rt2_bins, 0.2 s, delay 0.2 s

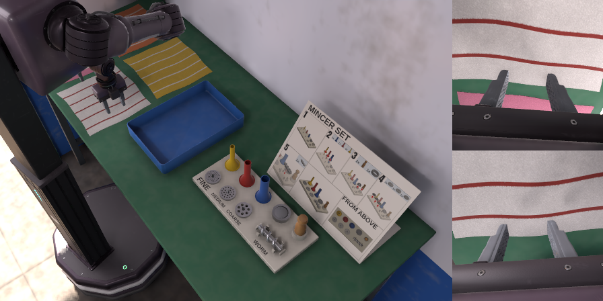R 235 37 50, 0 0 -100, 98 -21 0, 53. L 281 248 50, 0 0 -100, -98 21 0, 51. Base. Camera -347 -1009 1267, 45 39 -80, 64 -77 -1

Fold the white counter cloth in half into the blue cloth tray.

0 127 128 120 127 128 128 140 128 128 121 128 128 128 136 128 128 128
